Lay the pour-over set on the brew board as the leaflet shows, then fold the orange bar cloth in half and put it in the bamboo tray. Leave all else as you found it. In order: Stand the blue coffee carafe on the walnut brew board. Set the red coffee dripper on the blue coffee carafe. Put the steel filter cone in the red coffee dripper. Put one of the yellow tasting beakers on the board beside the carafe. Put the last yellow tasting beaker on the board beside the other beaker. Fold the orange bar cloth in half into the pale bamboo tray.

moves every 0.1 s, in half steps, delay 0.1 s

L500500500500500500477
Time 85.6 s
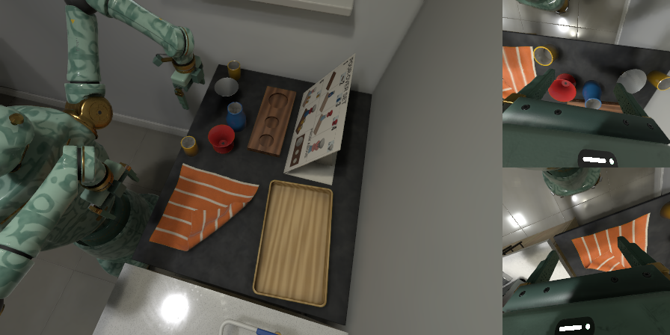C564 R404681314500600501539499592110e382618246 L445684410501600500538499593110e380613436

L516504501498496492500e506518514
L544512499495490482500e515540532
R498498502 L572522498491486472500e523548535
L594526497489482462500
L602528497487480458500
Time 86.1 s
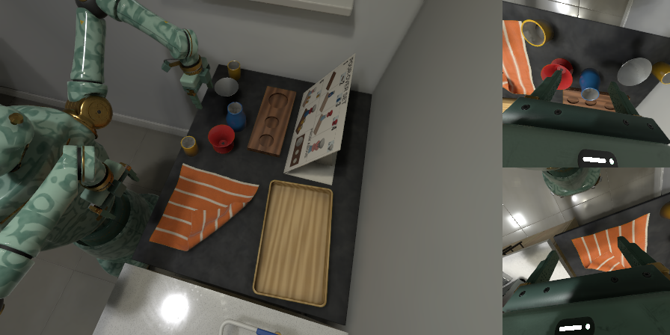C564 R404681314500600501539499592110e382618246 L457687410516599497530498595087e383620441

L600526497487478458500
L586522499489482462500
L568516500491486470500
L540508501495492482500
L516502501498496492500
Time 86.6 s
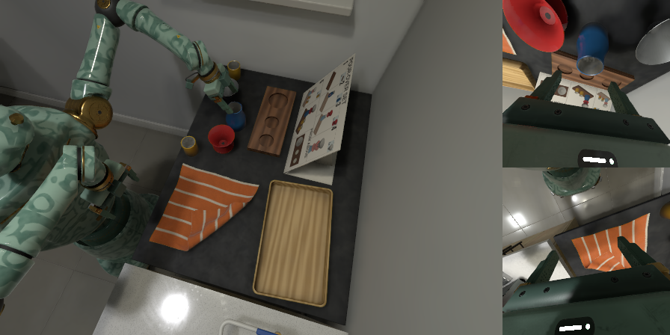C564 R404681314500600501539499592110e382618246 L480693410547588493514500599087e391630446

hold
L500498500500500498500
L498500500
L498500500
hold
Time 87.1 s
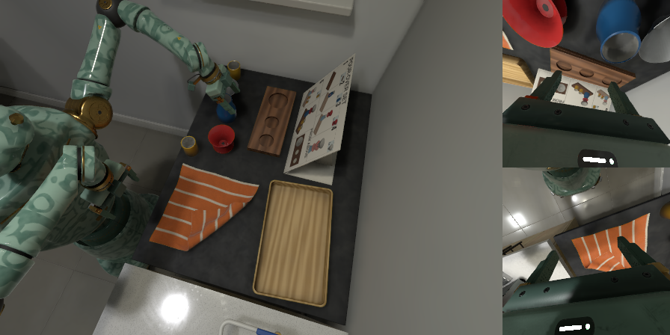C564 R404681314500600501539499592110e382618246 L481694410549587493513500599087e391631446

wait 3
L498498500
hold
hold
L496498502500502500500
L486498512500508500500
L475496525500518500500
L463496535500526500500
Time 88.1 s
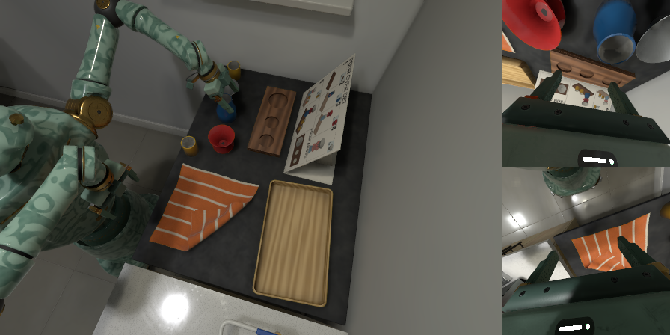C564 R404681314500600501539499592110e382618246 L479693411549587491518500598087e389631447

L459498539500528500500
L465498533500524500500
L475498525500518500500
L486500514
hold
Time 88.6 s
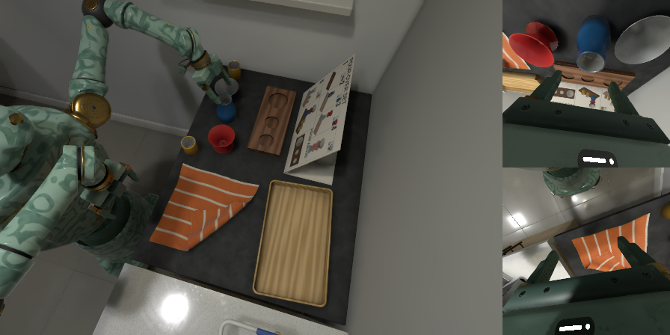C564 R404681314500600501539499592110e382618246 L470693420546586480538501593087e377635451

hold
L500498500
hold
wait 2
L500522500500502500500
L500546500
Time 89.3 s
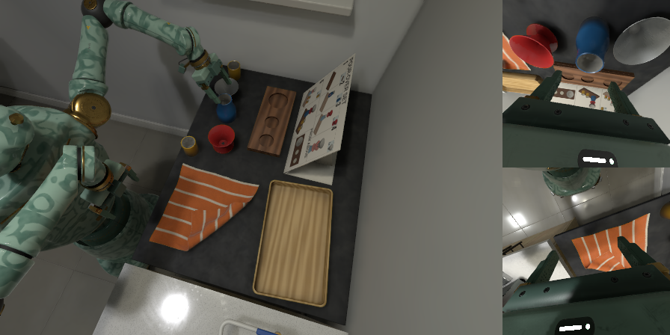C564 R404681314500600501539499592110e382618246 L470694420546587481538500593087e376635451

R500500500 L500552500
L498544502
L498526502
L498510500
hold
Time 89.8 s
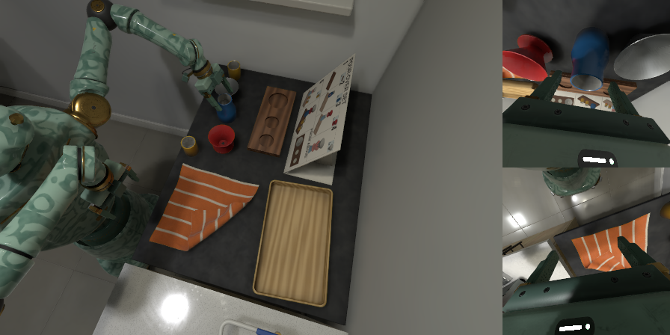C564 R404681314500600501539499592110e382618246 L470705420546587480539501592087e379638452

hold
L500498500500500500466
hold
L498500500
hold
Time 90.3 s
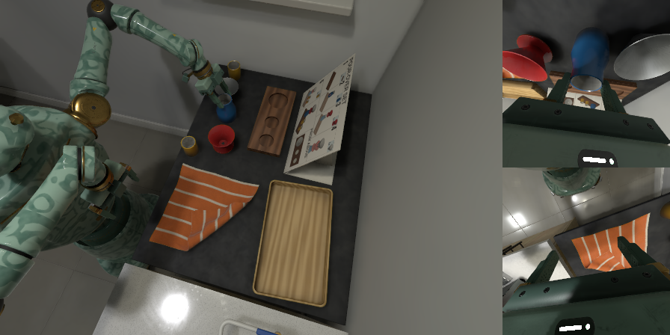C564 R404681314500600501539499592110e382618246 L470705420546587480539500592056e379638452

hold
L498500500500500500496
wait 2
L500474500
L500442500500498500500
L502416502500486500500e486474492
